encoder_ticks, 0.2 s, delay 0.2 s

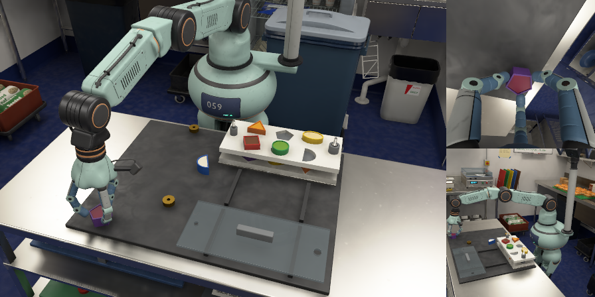R joints 7 68 31 1 69 -1, 729 -93 42, 12 -2 -99, 99 -12 12, 45, tips 0 -30 146, 26 15 147, -27 16 147. Torso joints 314. Base. Camera 1255 361 711, -76 -23 -61, -29 96 0
2130,2822,2404,2055,2832,2042,45,0,-30,146,26,15,147,-27,16,147,314,0,0,2048

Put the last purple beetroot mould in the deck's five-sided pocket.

2130,2821,2404,2055,2832,2042,26,0,-20,143,13,8,142,-15,8,142,314,0,0,2048
